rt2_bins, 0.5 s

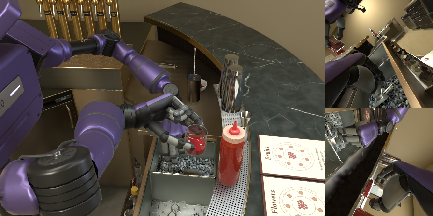R 750 149 1170, 91 -23 -36, 24 97 0, 74, tips 27 29 218, 42 129 219, 11 129 219, -18 75 98, -39 73 89. L 646 345 830, 18 -32 -93, -5 94 -33, 0, tips 26 -72 217, 42 -90 219, 11 -90 219, -17 -72 106, -38 -70 96. Camera 790 -718 1926, -14 80 -59, 99 15 -3

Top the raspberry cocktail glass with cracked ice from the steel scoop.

0 128 128 128 128 128 128 165 128 128 128 128 128 128 128 128 128 128 128 128 128 128 128 136 128 118 132 146 121 210 128 144 129 128 112 129 128 112 129 128 129 134 129 129 133
